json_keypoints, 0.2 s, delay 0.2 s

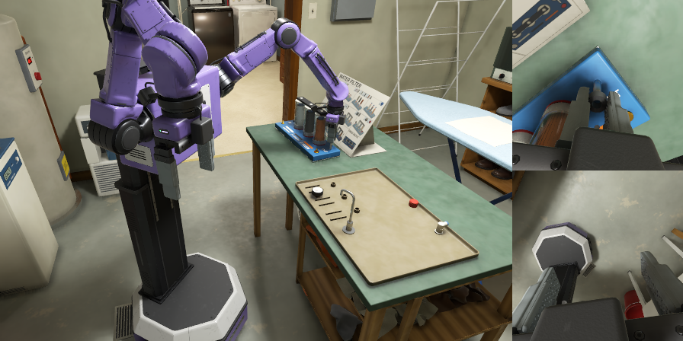R 419 -382 417, 0 0 -100, 0 -100 0, 94. L 447 564 88, 0 0 -100, 0 -100 0, 21. Base. Camera 755 -787 736, -39 77 -51, 89 45 -1
{"right": {"points": [419.4, -382.3, 536.8, 419.2, -325.4, 416.8, 419.2, -439.4, 416.9]}, "left": {"points": [446.8, 564.0, 208.4, 446.8, 543.2, 88.5, 446.9, 583.8, 88.4]}, "base": [0.0, 0.0, 0.000]}

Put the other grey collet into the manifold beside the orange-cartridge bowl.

{"right": {"points": [419.4, -382.7, 536.9, 419.2, -325.6, 416.9, 419.3, -439.6, 416.8]}, "left": {"points": [448.0, 562.7, 197.2, 447.6, 553.2, 77.2, 447.7, 573.2, 77.2]}, "base": [-0.1, 0.0, 0.000]}
